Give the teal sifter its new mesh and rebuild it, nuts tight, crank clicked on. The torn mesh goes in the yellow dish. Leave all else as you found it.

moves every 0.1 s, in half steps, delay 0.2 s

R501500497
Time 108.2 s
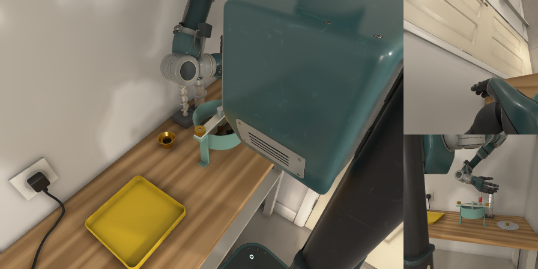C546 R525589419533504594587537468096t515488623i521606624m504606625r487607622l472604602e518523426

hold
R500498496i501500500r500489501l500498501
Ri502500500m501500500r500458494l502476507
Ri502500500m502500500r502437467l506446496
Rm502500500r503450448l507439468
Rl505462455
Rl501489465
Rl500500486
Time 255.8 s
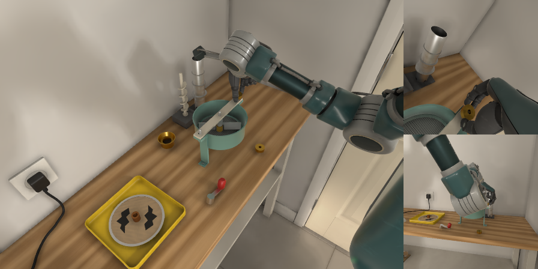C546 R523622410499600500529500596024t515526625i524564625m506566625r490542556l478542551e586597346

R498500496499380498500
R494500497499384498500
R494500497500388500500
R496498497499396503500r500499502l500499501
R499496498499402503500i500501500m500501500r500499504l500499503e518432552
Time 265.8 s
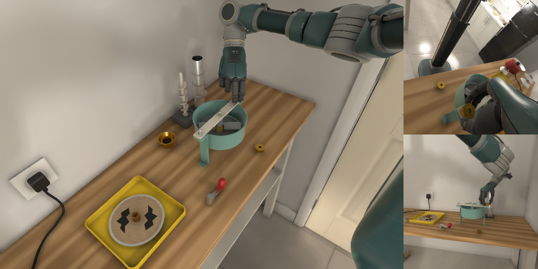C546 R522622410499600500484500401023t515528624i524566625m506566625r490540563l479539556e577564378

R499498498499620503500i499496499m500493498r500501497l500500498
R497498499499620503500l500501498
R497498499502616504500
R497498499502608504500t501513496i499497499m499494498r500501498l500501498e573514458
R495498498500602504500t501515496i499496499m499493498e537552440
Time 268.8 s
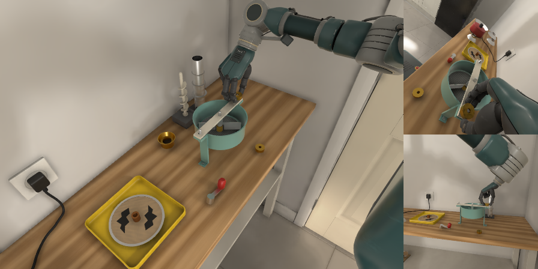C546 R522622410499600501441500419027t515525624i523567625m507568625r491541556l478541551e594569374

R503494494500436496500t500504500i500498500m500499500r500500502
Rt501510498i500495499m500497499r500500498l500500499
Rt501516496i499492498m499495498r500500497l500500497
Rt502511497i500496499m500497498r500500497
R500498496500510500500t503514496i499495498m500494497r500500497l501501497
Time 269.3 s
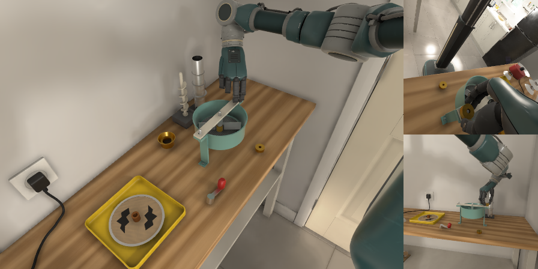C546 R522621410499600500500500400024t514527624i523566625m506565625r490540565l479539558e576564378

R500500496500546500500t504519494i499493498m500492496r500500497
R500500496500584500500t504520494i499491498m499491497l501501498e565518491
R501500497500600500500t503521494i499490498m499491497r500501497l500500498
R501500497501604502500l500500498
R501500497501604502500t504521493r500501497l500500498
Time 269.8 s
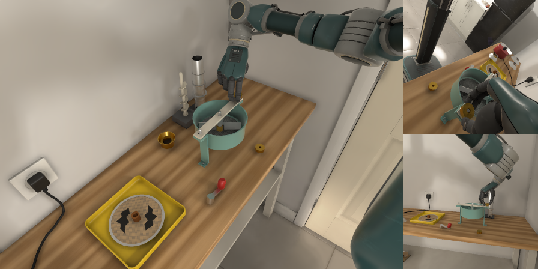C546 R522622410500600500459500409021t514529624i524565625m506564624r490540560l479540554e583566377

R499502498499604503500l500501498
R499502498499604503500
R501500497501602502500i498490497r500501499
R498500496502600504500e557520457
R495500496500598504500e523562436
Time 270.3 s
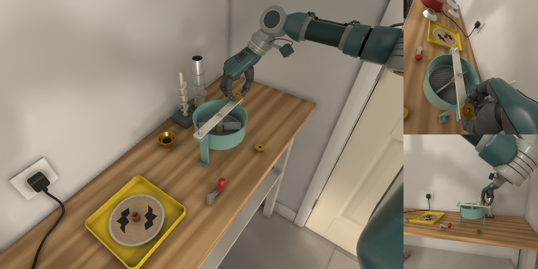C546 R523622411500600500402500482021t514529624i524565625m506564624r490541557l478541552e608571369

R498500496500600504500e496580428
R499500498501596502500
R498498501503562501500t511522493i498492497m500490496r499501499
R499498503
R500498500500506500500t512522493
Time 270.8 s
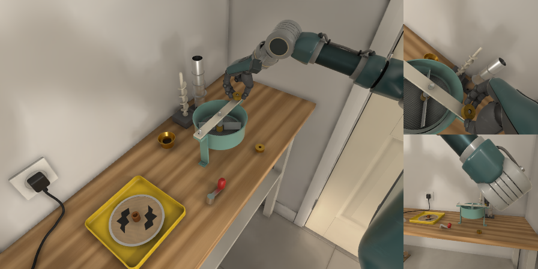C546 R523622410499600500423500564020t509529623i524563625m506564625r490542557l478541551e613584354

hold
Ri499490497m500494497
R495498496500498500500t507516495i499492498m500496498
R495498496500488500500t502506499i499498500m500499500
R495498496501480502500t500499500i500501500m500501500
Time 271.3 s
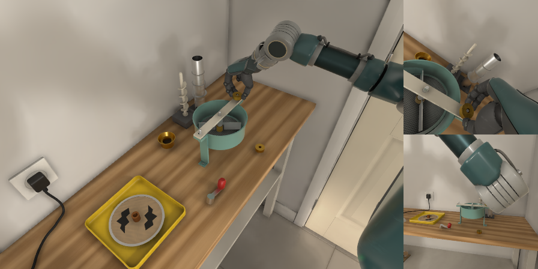C546 R524622411499600500426500568019t512529623i524565625m506561624r489543556l478541551e612585353

R495498496501486502500t500499500i500501500m500501500
R497494495500496500500t500499500i500502500m500502500
R498478496500510500500t501499500i500503500m500503500
R503462492500524500500
R519452467500534500500t502493500i500507500m500509501r500498503l500499502
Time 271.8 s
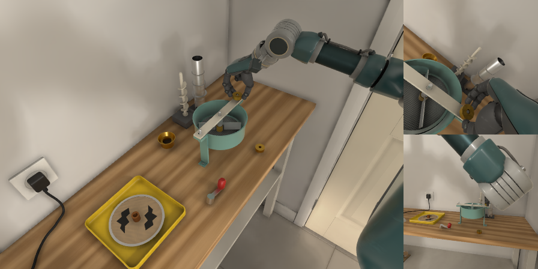C546 R523621411499600500421500561025t512526624i523567625m506564624r489543556l478541551e613583355

R540458439500540500500m500509501r501497504l500498505
R557482419500544500500t502495500r500498506
R560514412500548500500
R548556428500550500500m500501500r500500502l501500502
R532590449499548498500r500500502
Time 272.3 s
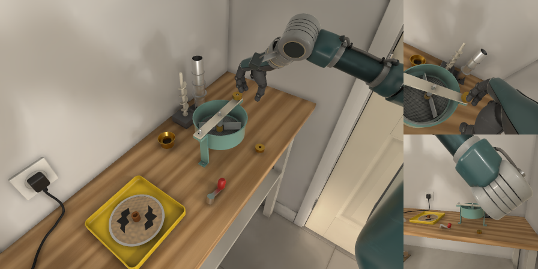C546 R533613398499600500447499585040t514519624i523574625m506574625r490540561l478539556e619586347

R519610467499548498500r500500502l501500502
R510614479499548498500r500500502
R504604487499542498500r500500502l500500502
R501586493500534500500r500500502
R500550496500520500500
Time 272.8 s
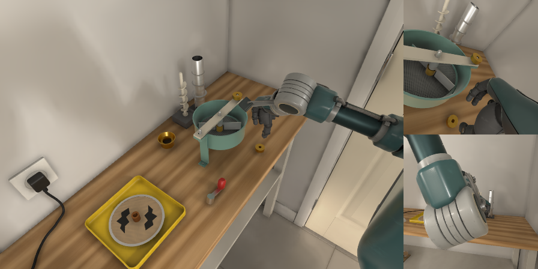C546 R540639388499600500491500600041t515519624i523575625m506574625r490540564l479539558e617598324

hold
hold
hold
hold
hold
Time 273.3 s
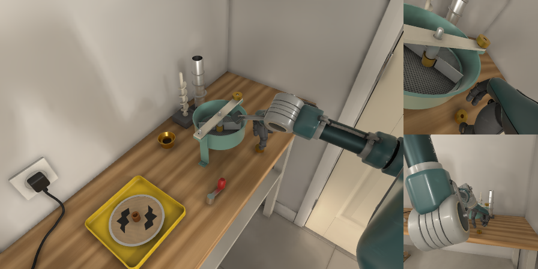C546 R540648387499600500503500600041t515519624i523575625m506574625r490540566l478539560e611602318

R499498498
hold
R500500500
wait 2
R503514494t500502500i500498500m500498500
R507530492503500501500i500500501m500499500
R505538493t501508499i500497500m500497499r500500498l501500499
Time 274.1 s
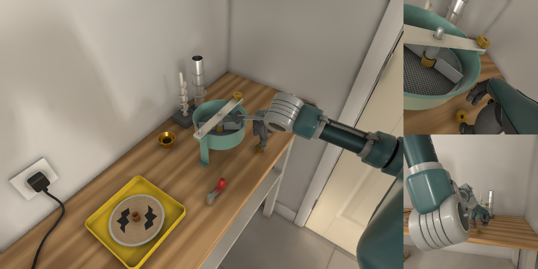C546 R540648388499600500503500600041t515519624i523575625m506574625r490540566l478539560e610602318

R502536495t500503500i500497500m500496500r501500500l501500500
R501522497t500507501i500491500m500491501r500500501
Rt500500501i500499500m500501501r500500501
Rt501508499i500496499m500498499r500500498l500500499
R499498498t500503500i500496500m500496500r499500500l499500500
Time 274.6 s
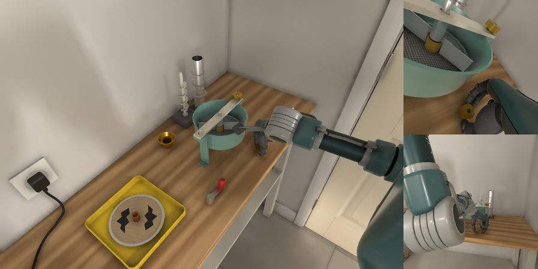C546 R541656387499600501503500600030t515525624i523570625m506569625r490540566l479539559e611602315

Rt500504500i500496500m500495500r500500501
Rt499500500i500501500m500501500r500500501l500500501
R498494496t500508498i500499499m500500499r500500499l501500499
R500484496500496500500t501513496i499496499m500497498r500500497l501500497
R501452497500478500500t502515495i499493498m500493497e537480528
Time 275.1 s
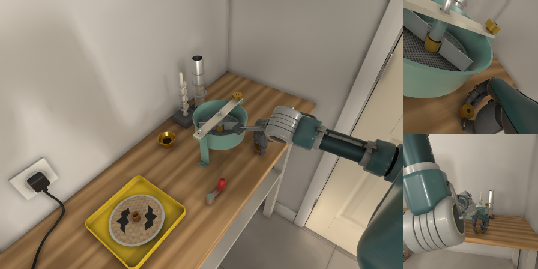C546 R541656387499600501503499600025t515527625i524567625m506566626r490540566l478539559e611602315

R499420498500460500500t502513496r500500497l501500497e562462549
R496404497499448498500i499491498m500492498r500500497
R493400495499444498500t501513497l501501498
R485398492500444500500r500500497l500500498
R476400488500444500500t501514496i499493498l500500498
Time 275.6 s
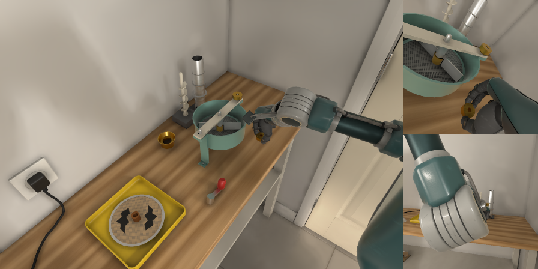C546 R541641387499600501477499597022t516530624i524567625m506567625r490540562l479539556e621596324

R461406486500442500500
R447416485500442500500r500501498l500501498
R428440479500444500500
R412466474498444501500
R402484472498444501500r500501498l500501499
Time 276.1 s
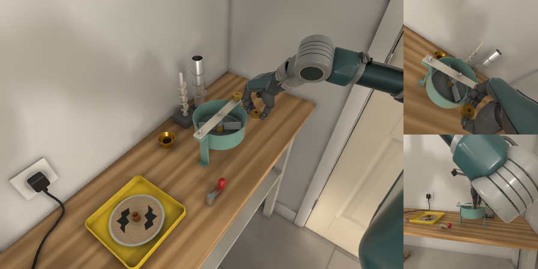C546 R532616385499600501430499572022t516529624i524566625m506566625r490540559l479540553e628581344

R400494473500444500500
R402498472501444502500
R407498472501446502500m500493497r499502499
R425498478501458502500
R449498484501472502500
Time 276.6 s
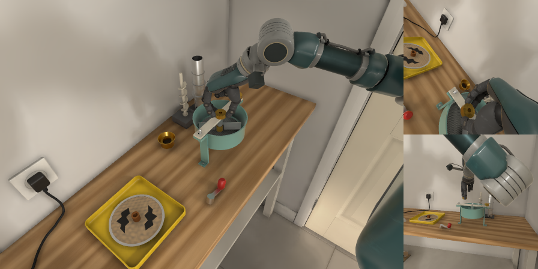C546 R507611378500600500404500527022t516530624i524566625m506566625r490541556l478541551e609582358

R471498488498482501500
R485498492498490501500
hold
hold
hold
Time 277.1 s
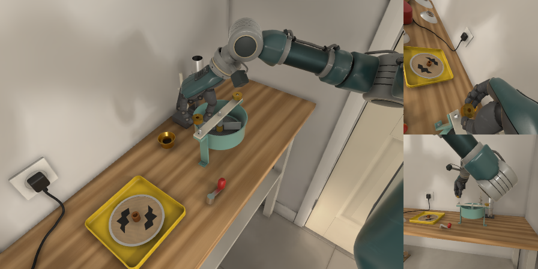C546 R494611374499600500400499501022t516529624i524566625m506566625r490543556l478541551e597582362

R498498496
R500500496
R504514495
R509526495502500499500
R509526495
R506518495
R503512496
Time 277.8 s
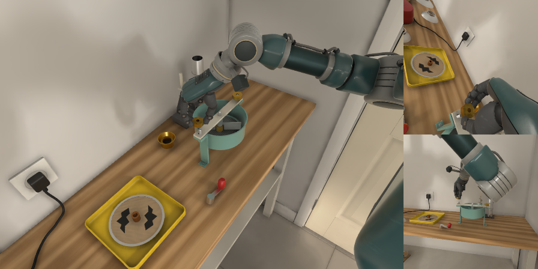C546 R494614374499600500400499501022t516529624i524566625m506566625r490543556l478541551e598583361

R497508499
R496506500
R497506499
R499506498
R501506497
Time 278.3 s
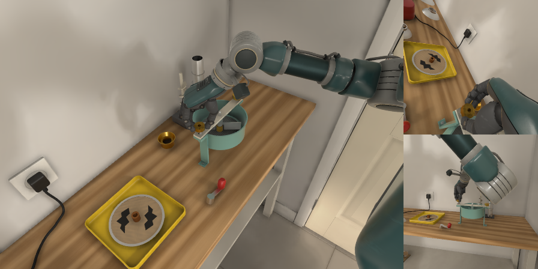C546 R495618374499600500400499501022t516529624i524566625m506566625r490543556l478541551e598584360

hold
hold
hold
R499506498
R499512498
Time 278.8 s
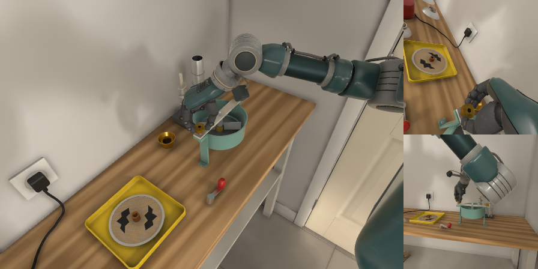C546 R495619374499600500400499501022t516529624i524566625m506566625r490543556l478541551e598584360

R500508496
R498502496
hold
hold
R500502496500544500500
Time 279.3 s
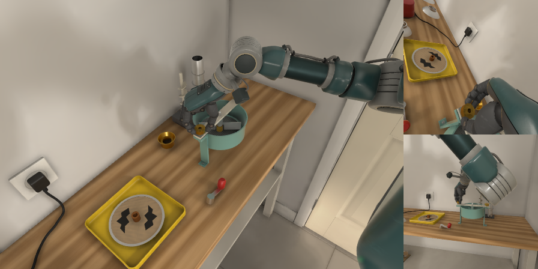C546 R495621374499600500400499501022t516529624i524566625m506566624r490543556l478541551e599585360

R500502496500590500500e492550441
R500502496500608500500
R501502497500614500500t503515496i499495499
R502500499500616500500
R504500498502616499500t503512496i499496499m499495498
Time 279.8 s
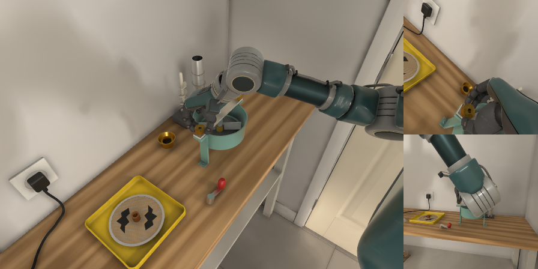C546 R495621374499600500420500560022t515529624i524566625m506566624r490543556l478541551e595593350

R504500498502616499500t500505499i500498500m500498500
R504500498502606499500t498500500i500500499m500501500e400514446
R504500498502528499500t498499500i500501500m500502500
R502500499502438499500t499499500i500502500m500502500
R504500498501392497500i500501500
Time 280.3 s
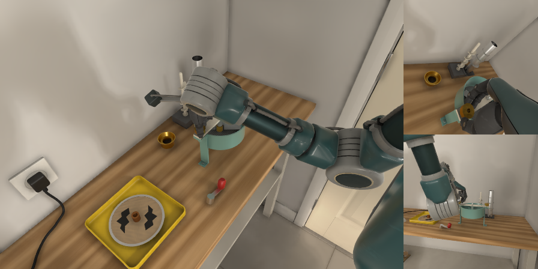C546 R495621374499600499505501600025t515528624i524567625m506567625r490543556l478541551e571604330

R501500497501382497500e604462579
R496498497500380500500i500499500
R495498496500380500500i500497500
R496498493498384501500
R497496495498386501500e524434576
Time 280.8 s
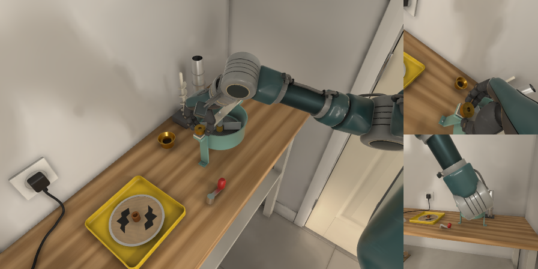C546 R496621375501600501419501558027t515527624i524569625m506568625r490543556l478541551e592596346

R499496498499390503500
R499496498499392503500m500499500
R498496496498390501500e443470541
R497496495497384499500i499499499
R496496493499382498500i499498499
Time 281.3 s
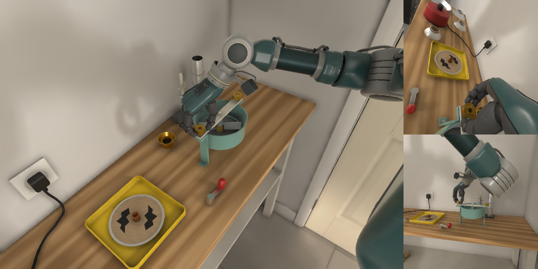C546 R495621374500600502409501458027t515526624i524568625m506568625r490543556l478541551e595580365

R499494494500382500500i500501500r500499502l500499502
R501494493500380500500i500498501m500496500r500497510l501498509
R501494493499380498500l501498508
R499494494499412498500i500497500m500496500
R498496496499460498500t500504499i500500499m500500499
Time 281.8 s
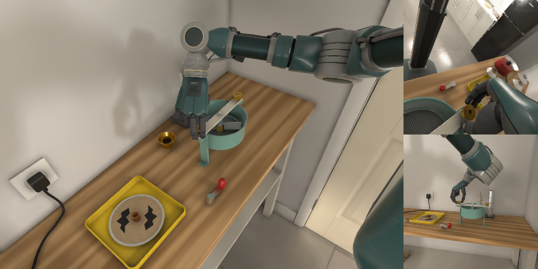C546 R495621373498600501497501400026t515526624i524566625m506566625r490540562l479539557e571573372

Rt500511498i500498499m500498499r500501499l500500499
R502498495t500516496i499496499m500496498r500500497l501500497
Rt500513497
Rt501515496i499496499m500495498r500500497l501500497
R499498494500530500500t501516496i499495499m500494498r500500497e523494510
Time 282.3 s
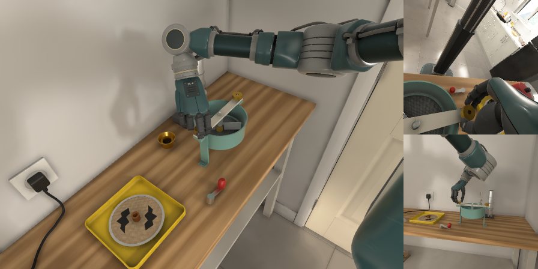C546 R495620374499600500525500403023t516526624i523564625m506564624r490540564l479539558e562569372

R499500494501578502500l500500498
R498500496499610503500r500501497l500500498
R498500496499618503500t500514496m499495498l500501498
R497500499499618503500t501516496m499494498r500501497l500501498
R498502501499618503500l500501498
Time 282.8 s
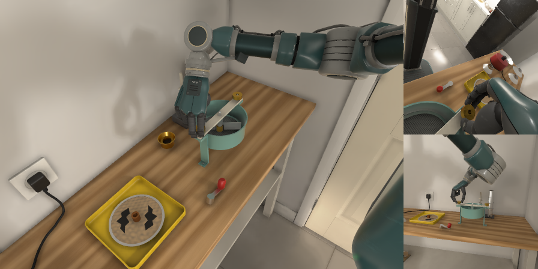C546 R495620374499600500466500406022t515527624i523564625m507564625r490540560l479539554e574572373

R500500500499614503500t502515496r500501498l500501498e584526467
R499500498501610502500e559550444
R499500498501608502500e537560433
R499500498501606502500i500494498r500501499l500501499
R499500498501606502500
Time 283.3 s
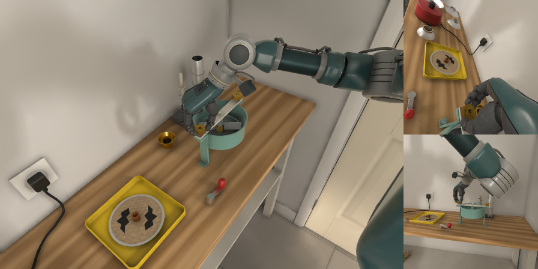C546 R495621374500600500401500486022t515528624i523564625m506565625r490542557l478541551e596581364

R502500499501612502500e466566421
R502498499502616499500
R502498499502618499500
R504498498502618499500t501509498i499496499m500495498
R504498498502618499500t500502500i500499500m500499500e391522433
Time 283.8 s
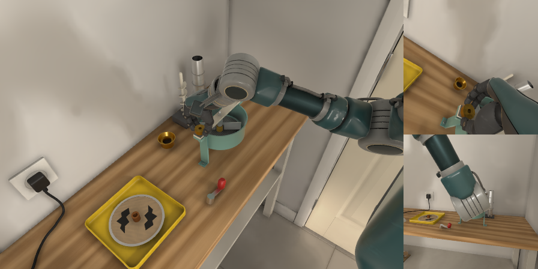C546 R495621374499600499438500579022t516528624i524564625m506565625r490542556l478542551e591598344

R503498496502590499500t499499500i500501500m500501500
R501498497501500497500t499499500i500501500m500502500
R501500497501418497500t500499500i500502500m500502500
R504500498501386497500t500498500i500502500m500502500e605476572
R501500497500380500500
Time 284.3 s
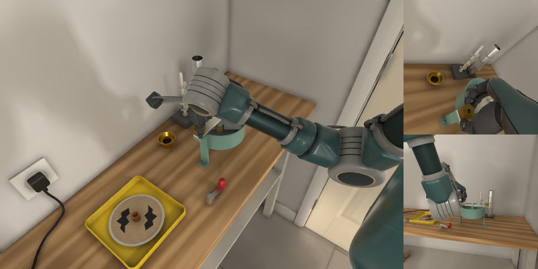C546 R495621374500600500487500599026t516525625i525566625m506566625r490542556l478542551e573603331

R495500496500380500500
R493498495500382500500
R495498496500384500500r500500501
R498496496498386501500m500501500r500498503l500499501e516434575
R499496498498390501500t499500500i499501500r500498506l501498505
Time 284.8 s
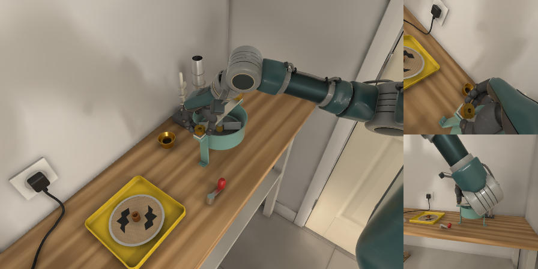C546 R495621375501600501406501533029t516524625i525568625m506568625r490542556l478542551e596592351

R498496496498392501500r500499504l500498504
R498496496498388501500r500500503l501499506
R497496495498382501500r500500502
R497496495498380501500l501499504
R498496492497380499500t500503500i500499500m500498500r500500504
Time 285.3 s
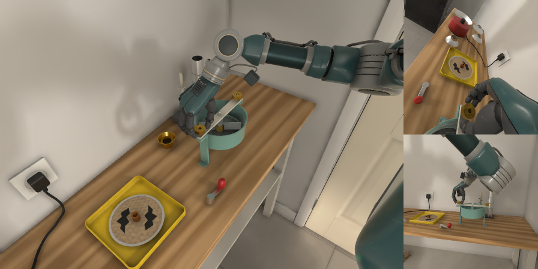C546 R494621374500600501424501435030t515524625i524569625m506569625r490541562l478540557e590579367

R501496493499382498500t500506500i500496500m500495500
R502494495500386500500
R500494496500424500500t500500499i500496500m500495500
Rt499504499i500499500m500499500
R499496494500494500500t499511497i500498499m500497498r500500499l500501499
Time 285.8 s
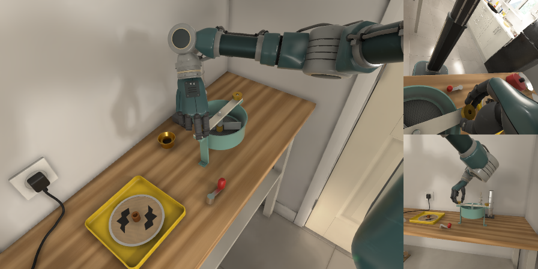C546 R494621374499600500519501402025t516526625i524566625m506565625r490540566l479539559e565571372

R500498496t500517496i499495499m500496498r500500497l500500497
R500498496500504500500i499496499l501500497
R497498495498544501500t500516496i499496499m500495498r500500497l501500497e532498510
R497500495499590503500t500517495i499495498m500494497r500500497l501501497
R498500496499612503500
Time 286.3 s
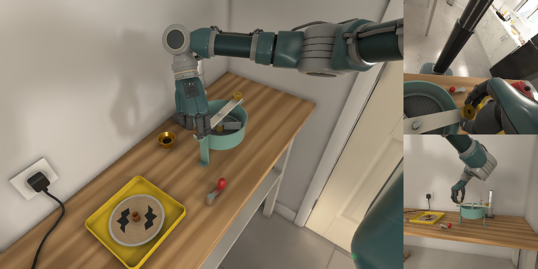C546 R494621374499600501520501402022t516527624i523564625m506564625r490540563l479539557e562569372

R498500496499618503500m500494498r500500497l500500498
R496500497499618503500l500500498
R497500499499616503500r499501497l500500498e593526472
R497500499499612503500e575536459
R496498497499608503500e552554439
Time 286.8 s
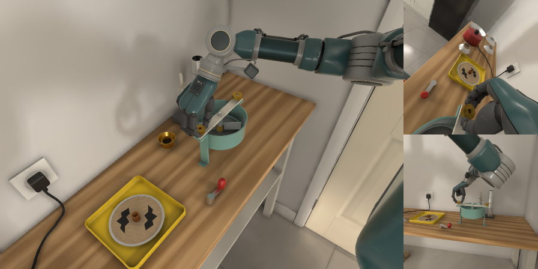C546 R494621374500600501424500435022t515528624i523565625m507565625r491540559l479540553e586575371

R499498498499606503500i499494499r500501498l500501499e531558434
R499498498501606502500
R499498498501610502500
R499498498500614500500
R499498498502616499500t503515496m499492497r500502499l500501500
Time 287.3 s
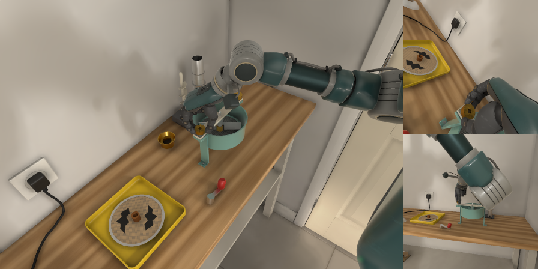C546 R495621374499600500405499531022t515528624i523564625m507565625r490542556l478541551e598588356

R500498500502618499500
R502498499502620499500t501508498i500497499m500496498r500501500
R504498498501620497500t499500500i500501500m501501500r500499500l500499500
R503496496501566497500t499500500m501502500
R501498497501470497500t499500500i500502500m500502500r500499500e526494520
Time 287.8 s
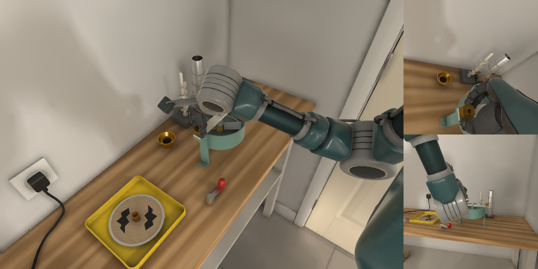C546 R495622374498600500485500599023t516527624i524565625m506565625r490543556l478542551e579603334

R502502499500406496500t500499500i500502500m500502500
R504502498500384496500t499498499i500503500m500502500
R499502498499380498500m500502500
R495500496499382498500r500499502l501500501
R495500494500384500500r500499504l501499502
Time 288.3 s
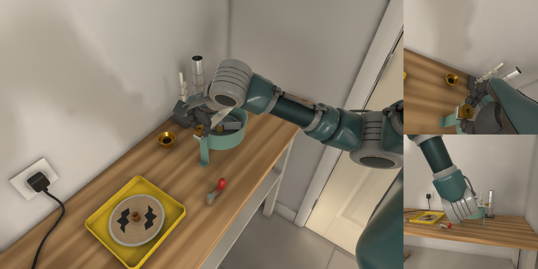C546 R496621375500600501440500580029t515525624i524568625m507568625r490542556l478541551e585601338

R497500495500384500500l501499505
R499500498499388498500t500500501r500499506l500499504
R500498500497392499500e477450559
R499498498497392499500r500500504l500500502
R497498495497386499500r500500502
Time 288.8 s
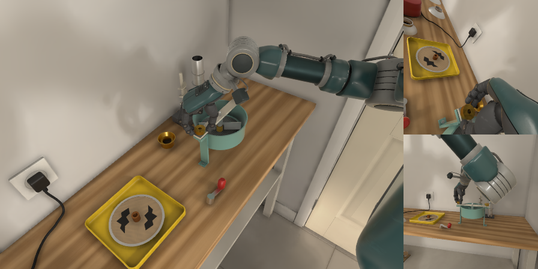C546 R494621375500600502401501486030t514524624i524569625m507569625r490540562l478539556e597584361

R497498495499382498500r500500502l500500502
R499498494499380498500
R501496493499380498500t501505500i500497500m500496500l501500502
R501494493499380498500t501506500i500496500m500495500
R502494495499394498500t500506500i500496500
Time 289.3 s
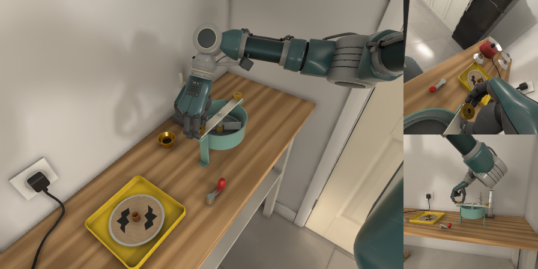C546 R494621374499600501466501406030t515524625i524569625m507569625r490540566l478539558e578575370

R502494495499438498500t499503499i500499500m499500500
Rt499509497i500498499m499498499r500500499l500500499
R502496495499496498500t499515495i499495498m499495497r500500497l500500497
Rt500518495i499494498m500494497
R497496495500514500500m500494498r500500497l501500497e505494506
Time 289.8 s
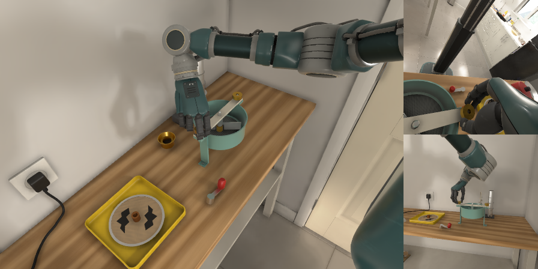C546 R494621374498600500525501403024t516527625i524565625m506565625r491540565l479539559e562570372

R497496495500558500500r500500497e544500511
R498498496498598501500l500500498
R498498496499614503500r499500497l500500498
R496498497499616503500l500500498
R497498499499618503500r500501497l500501498
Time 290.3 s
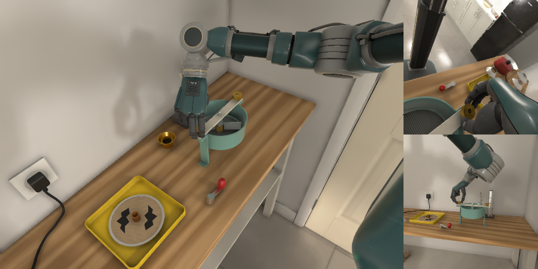C546 R494621374499600500474500403022t516528624i524565625m506565625r491540561l479539555e571571373

R497498499499616503500e589526472
R496498497499610503500e567544451
R496498497499608503500t500516496i499494499r499501499l500501499e544558437
R497498499501608502500
R497498499501606502500e502556434
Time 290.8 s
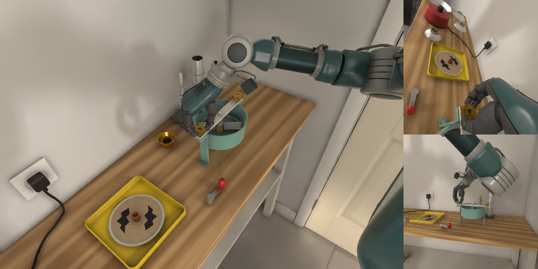C546 R495621374500600500403500477022t515528624i524565625m506565625r491541558l479540552e595580365

R497498499501610502500r500501499l500501499
R499498498500616500500
R500498500502618499500
R500498500502618499500t501514496i499496499r500501499
R502496499502618499500t500506498i500498499m500497499r500501500
